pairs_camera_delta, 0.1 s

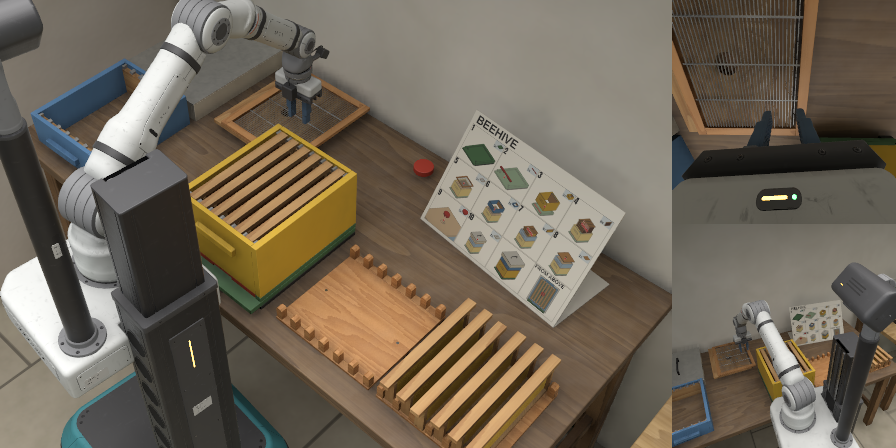R -92 -274 2217, -1 68 73, 79 45 -41, 34. Base. Camera 1552, 0 -68 -73

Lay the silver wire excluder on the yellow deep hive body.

position x=+49 y=+3 z=+26 rotation rx=-0.1 ry=+3.1 rz=+2.6
